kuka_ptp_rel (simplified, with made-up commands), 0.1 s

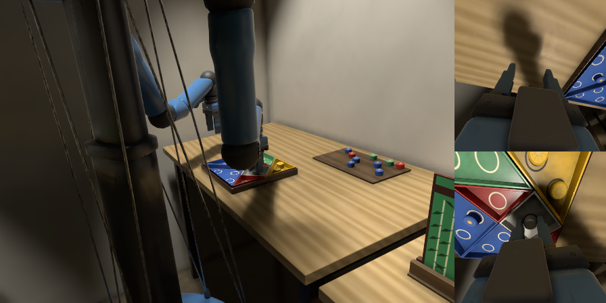R joints -24 -9 113 0 -105 39, 352 -94 36, 0 0 -100, -26 -97 0, 29. L joints 0 19 93 0 -112 -26, 541 219 108, 0 0 -100, -43 -90 0, 60. Torso joints 716. Base. Camera -586 -640 485, 77 55 -33, 55 -83 -9

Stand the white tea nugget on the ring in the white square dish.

R: PTP_REL {A1 0.60, A2 0.34, A3 0.75, A4 0.00, A5 -1.10, A6 -0.60}
R: GRIP(40.3)
